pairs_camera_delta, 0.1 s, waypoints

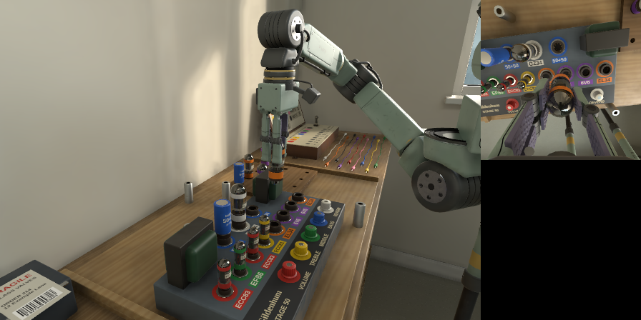R 80 -19 657, 1 95 33, 58 -27 77, 32. Base. Camera 432, -1 -95 -32

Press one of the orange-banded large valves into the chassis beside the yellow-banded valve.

position x=-5 y=+37 z=-25 rotation rx=-0.4 ry=+0.0 rz=+0.0 grip=-30 | base forward=+0 left=-1 turn_left=+0.0
